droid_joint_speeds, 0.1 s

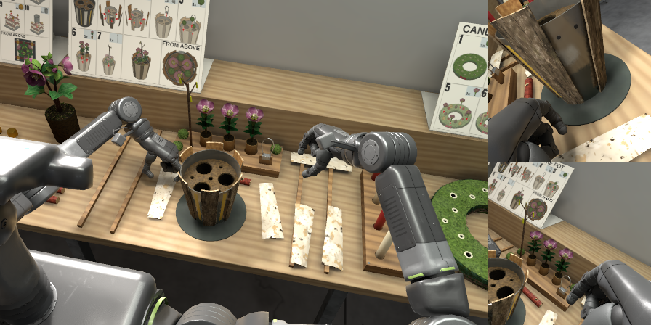R joints 132 84 -110 105 114 -60 10, 437 -340 1177, 5 39 -92, 95 28 16, 26, tips 15 18 124, 15 76 125, 6 43 74, -10 40 66, -21 39 60. L joints 65 8 -47 45 83 -87 -58, 546 28 902, -21 -1 -98, -4 100 -1, 39, tips 15 -10 115, 15 -84 116, 7 -44 74, -10 -41 66, -22 -40 60. Torso joints 325. Base. Camera -176 -280 1796, 68 8 -73, 17 -98 6

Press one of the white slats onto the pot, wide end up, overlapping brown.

[0.00, 0.00, 0.00, 0.00, 0.00, 0.00, 0.00, 0.73, 0.000, 0.000, 0.000, 0.000, 0.000, 0.000, 0.000, 0.000, 0.000, 0.000, 0.000, 0.000, 0.000, 0.000, 0.000, 0.00, 0.00, 0.00, 0.00, 0.00, 0.00, 0.00, 0.60, 0.000, 0.000, 0.000, 0.000, 0.000, 0.000, 0.000, 0.000, 0.000, 0.000, 0.000, 0.000, 0.000, 0.000, 0.000, 0.000, 0.000, 0.000, 0.00]
